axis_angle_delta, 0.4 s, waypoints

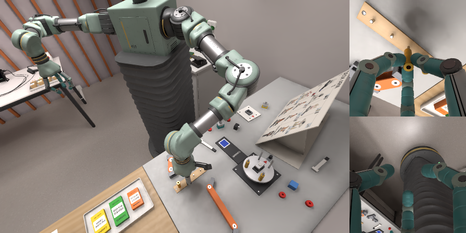R 398 -335 314, 0 0 -100, -100 0 0, 44, tips 0 -30 146, 26 15 146, -26 15 146. L 482 379 73, 0 0 -100, 76 65 0, 8, tips 0 13 146, 10 -6 146, -10 -6 146. Base. Camera 708 543 725, -56 -40 -72, -45 88 -14

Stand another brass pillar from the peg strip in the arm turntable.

right position: -0.1 0.0 0.0; rotation: 0.83 -0.55 -0.09 0.1; gripper: 4.4; thumb: 0.0 -0.1 0.0; index: 0.0 0.0 0.0; middle: 0.0 0.0 0.0
left position: -6.1 8.1 5.3; rotation: 0.06 0.01 1.00 15.3; gripper: 0.0; thumb: 0.0 -0.8 -0.4; index: -1.1 0.7 -0.7; middle: 1.1 0.6 -0.6
base: 0.0 0.0 0.0
